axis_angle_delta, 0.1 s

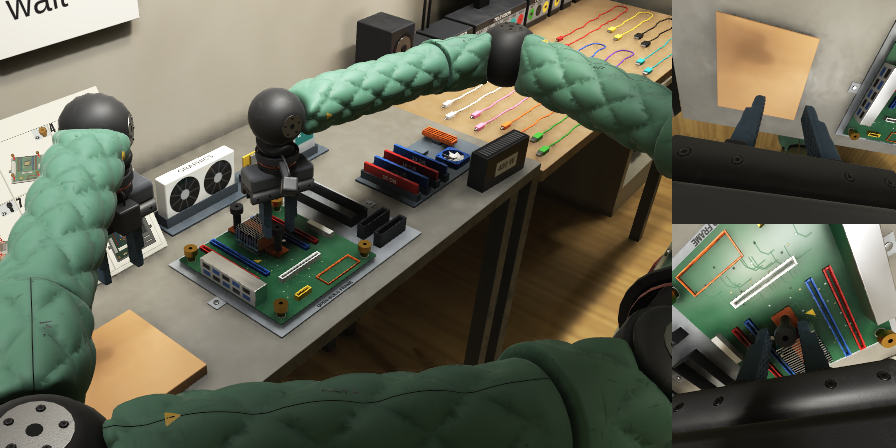R 739 26 78, 0 0 -100, 40 91 0, 31. L 758 336 174, 0 0 -100, -6 -100 1, 42. Camera 50 830 823, 47 -67 -57, -80 -60 3

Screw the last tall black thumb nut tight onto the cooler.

right position: 0.0 0.0 0.1; rotation: 0.01 0.00 1.00 26.7
left position: 0.1 0.0 0.0
